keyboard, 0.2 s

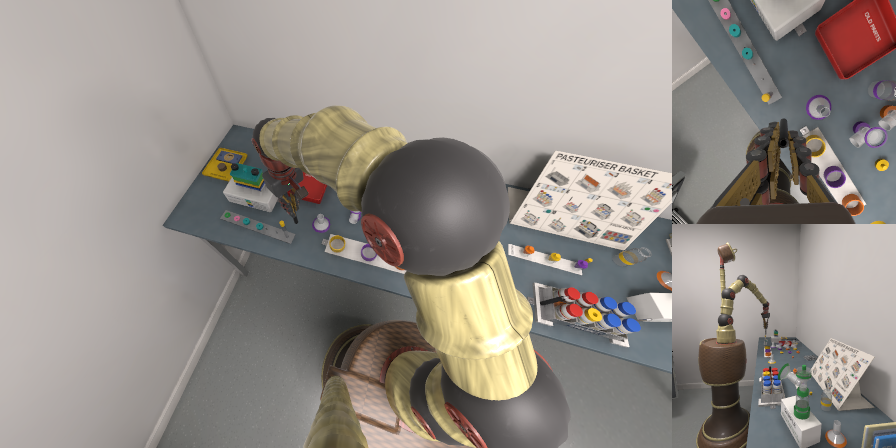R -133 654 406, -1 100 1, 73 0 68, 11. Base. Camera 895, 0 88 47, 100 0 0

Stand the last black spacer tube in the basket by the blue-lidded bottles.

> d47 s13 e1 x3
